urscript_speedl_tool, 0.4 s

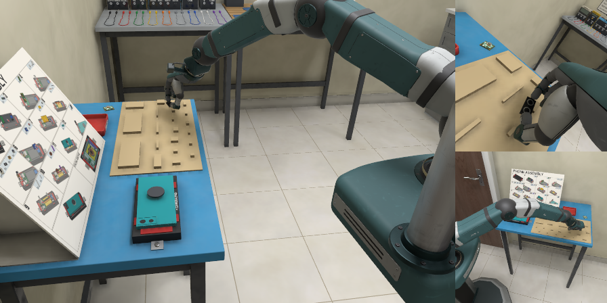R -160 503 1072, -25 96 -11, -42 0 91, 17, tips 17 24 107, 17 68 108, 6 44 69. Base. Camera 542, 1 53 85, 100 -3 0

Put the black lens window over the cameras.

speedl(in_tool([0.166, -0.219, 0.040, 0.11, -0.01, -0.32]), a=5)
rq_move(220)
set_thumb([0.000, 0.000, 0.000])
set_index([0.000, 0.000, 0.000])
set_middle([0.000, 0.000, 0.000])
set_base([0.000, 0.000, 0.000])
